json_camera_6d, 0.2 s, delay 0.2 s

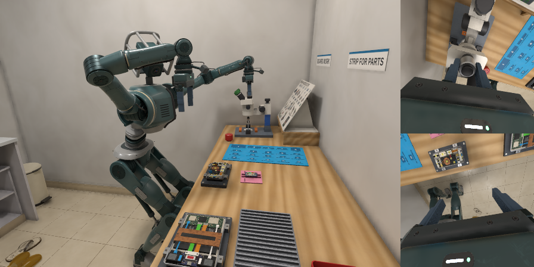R -54 -108 892, 5 96 29, -23 29 -93, 110. L 328 -267 1543, 9 95 29, -14 30 -95, 35. Base. Camera 484, -5 -96 -29
{"right": {"position": [-0.054, -0.108, 0.892], "rotation": [0.972, 0.023, -0.234, -0.230, 0.291, -0.929], "gripper": 0.110}, "left": {"position": [0.328, -0.267, 1.543], "rotation": [0.986, -0.044, -0.159, -0.139, 0.296, -0.945], "gripper": 0.035}, "base": [0.000, 0.000, 0.000]}

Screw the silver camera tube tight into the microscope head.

{"right": {"position": [-0.054, -0.108, 0.892], "rotation": [0.972, 0.024, -0.233, -0.230, 0.291, -0.929], "gripper": 0.110}, "left": {"position": [0.328, -0.265, 1.543], "rotation": [0.987, -0.036, -0.157, -0.139, 0.305, -0.942], "gripper": 0.050}, "base": [0.000, 0.000, 0.000]}
